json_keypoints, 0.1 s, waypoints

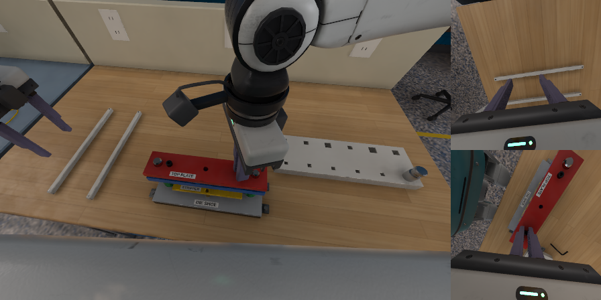R 302 -23 135, -1 0 -100, 97 26 0, 11. L 400 461 88, 0 0 -100, 99 -10 0, 73. Camera 141 3 450, 56 2 -83, 4 -100 0
{"right": {"points": [302.4, -23.9, 255.1, 287.0, -27.3, 135.2, 316.4, -19.4, 135.1]}, "left": {"points": [400.4, 461.4, 208.2, 446.6, 456.4, 88.2, 354.2, 466.1, 88.1]}}

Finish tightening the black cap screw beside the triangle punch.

{"right": {"points": [305.4, -24.5, 255.1, 295.5, -21.2, 135.2, 314.8, -26.1, 135.1]}, "left": {"points": [400.6, 462.6, 208.1, 446.5, 457.0, 88.0, 354.0, 466.5, 88.2]}}
